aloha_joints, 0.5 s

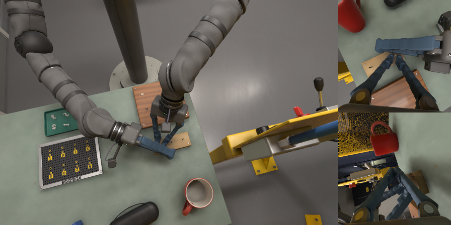R joints 50 14 -50 57 -85 33 -162, 768 37 52, 56 79 -26, -15 -22 -96, 0. L joints 87 19 -103 71 -115 55 -171, 717 22 38, 41 -29 -87, -58 -82 0, 7. Camera 842 2 670, -32 10 -94, 26 96 2
[1.512, 0.329, -1.804, 1.247, -2.005, 0.962, -2.989, 0.06, 0.877, 0.239, -0.877, 0.989, -1.485, 0.575, -2.829, 0.00]

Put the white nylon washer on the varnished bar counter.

[1.515, 0.343, -1.807, 1.271, -2.013, 0.962, -2.975, 0.07, 0.871, 0.247, -0.890, 1.017, -1.501, 0.556, -2.792, 0.00]
